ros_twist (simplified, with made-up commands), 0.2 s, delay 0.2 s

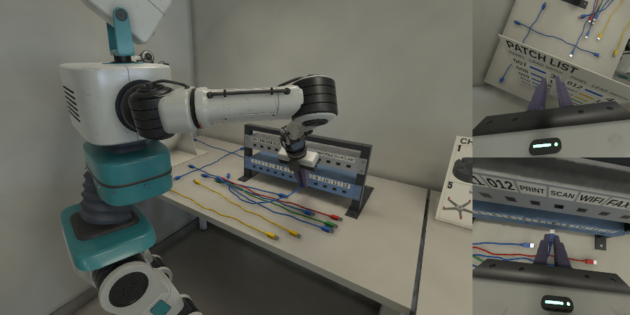R 596 -214 80, 49 13 -86, 26 -97 0, 13. L 414 525 269, 24 -24 -94, -70 -71 0, 23. Base. Camera -152 -754 530, 58 73 -36, 78 -62 0

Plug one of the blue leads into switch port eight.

right_twist: {linear: {x: 0.026, y: 0.004, z: 0.000}, angular: {x: 0.00, y: 0.00, z: 0.00}}
right_gripper: {position: 0.000}
left_twist: {linear: {x: 0.000, y: 0.000, z: 0.000}, angular: {x: 0.00, y: 0.00, z: 0.00}}
left_gripper: {position: 0.023}
cmd_vel: {linear: {x: 0.000, y: 0.000}, angular: {z: 0.00}}
